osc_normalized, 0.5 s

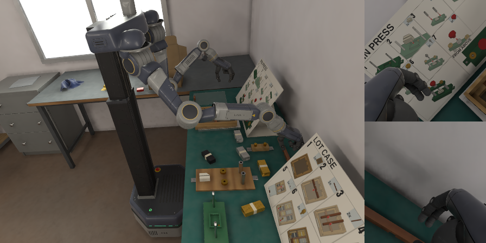R 691 -308 64, 5 0 -100, 100 -2 5, 28, tips 15 25 125, 24 68 125, 6 68 126, -10 40 66, -22 39 59. L 462 188 182, 4 -1 -100, -96 26 -4, 47, tips 15 -16 124, 24 -78 125, 7 -78 126, -10 -40 66, -22 -39 59. Base. Camera 338 -1096 782, -10 82 -56, 99 5 -12

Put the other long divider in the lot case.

[0.002, 0.003, -0.260, 0.000, 0.000, 0.000, 0.41, 0.000, 0.000, 0.000, 0.000, 0.000, 0.000, 0.000, 0.000, 0.000, 0.000, 0.000, 0.000, 0.000, 0.000, 0.000, 0.000, 0.000, 0.000, 0.000, 0.000, 0.000, 0.01, 0.000, 0.000, 0.000, 0.000, 0.000, 0.000, 0.000, 0.000, 0.000, 0.000, 0.000, 0.000, 0.000, 0.000, 0.000, 0.000, 0.000, 0.000]
